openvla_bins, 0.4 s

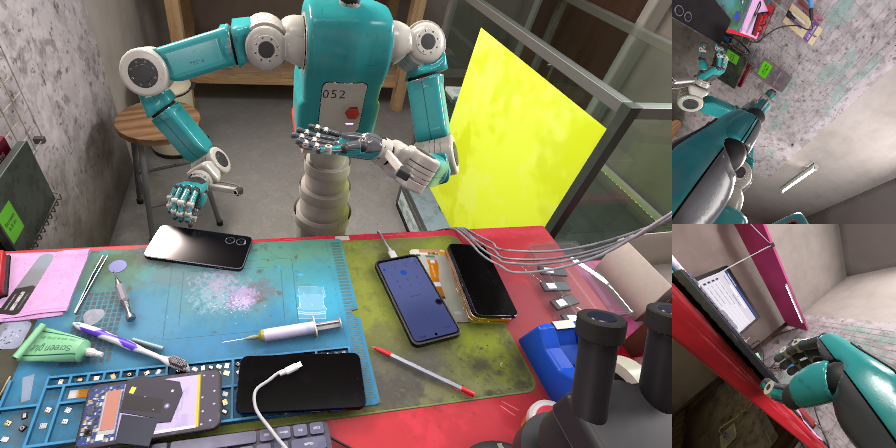R -262 -7 710, -13 95 -29, 6 -28 -96, 20, tips 10 16 82, 14 46 83, 2 46 83, -8 45 80, -18 47 72. L -1 -154 562, -38 -68 -63, 92 -28 -26, 20, tips 37 -68 49, 18 -95 64, 3 -101 67, -12 -95 64, -26 -81 57. Camera 1273, 10 -73 -68

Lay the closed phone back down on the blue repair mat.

130 128 124 179 139 129 80 128 128 128 128 128 128 128 128 128 128 128 128 128 128 128 128 128 128 128 128 128 79 128 128 128 128 128 128 128 128 128 128 128 128 128 128 128
